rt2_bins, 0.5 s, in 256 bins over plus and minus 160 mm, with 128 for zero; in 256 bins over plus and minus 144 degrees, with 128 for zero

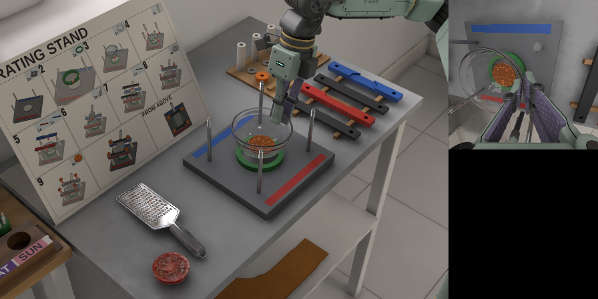R 550 191 94, -8 24 -97, 32 -91 -25, 4. Base. Camera -204 772 882, 63 -38 -68, -51 -86 0

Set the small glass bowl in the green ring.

0 128 128 123 128 128 128 255 128 128 128
